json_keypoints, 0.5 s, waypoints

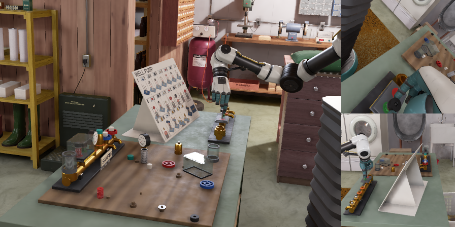R 447 -395 991, 0 0 -100, 0 100 0, 11, tips 15 28 124, 15 65 125, 7 44 74, -10 40 66, -22 39 59. Base. Camera 731 1382 1482, -3 -96 -28, -100 2 4
{"arm": {"points": [447.6, -395.3, 1110.7, 447.4, -410.3, 990.6, 447.3, -379.4, 990.7], "thumb": [15.0, 28.3, 123.8], "index": [15.5, 64.5, 125.1], "middle": [6.5, 43.9, 74.3], "ring": [-9.7, 40.2, 65.7], "little": [-21.6, 39.1, 59.2]}, "base": [0.0, 0.0, 0.000]}

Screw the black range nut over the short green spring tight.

{"arm": {"points": [446.9, -396.6, 1110.3, 440.0, -403.4, 990.3, 453.6, -388.8, 990.3], "thumb": [17.3, 50.3, 117.0], "index": [19.3, 41.6, 116.8], "middle": [6.5, 44.0, 71.3], "ring": [-9.8, 40.2, 63.7], "little": [-20.6, 39.1, 57.1]}, "base": [0.2, -0.1, 0.000]}
